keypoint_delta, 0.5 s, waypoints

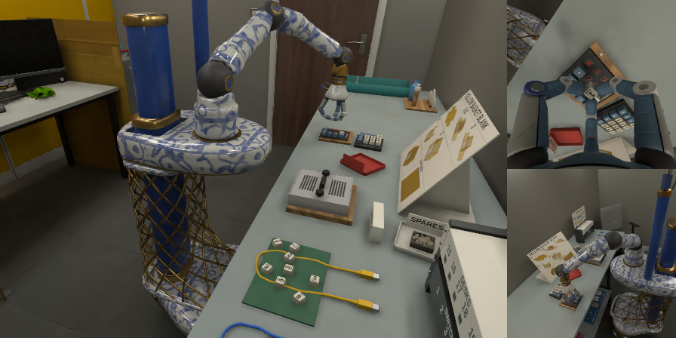R 343 453 1284, -1 100 -1, 100 1 -3, 18, tips 0 -19 132, 15 8 132, -14 8 132. Base. Camera 521, 1 48 88, 100 -2 0

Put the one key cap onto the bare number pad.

R505529510516501503486500503t500501499i497498498m503499499 B500500500
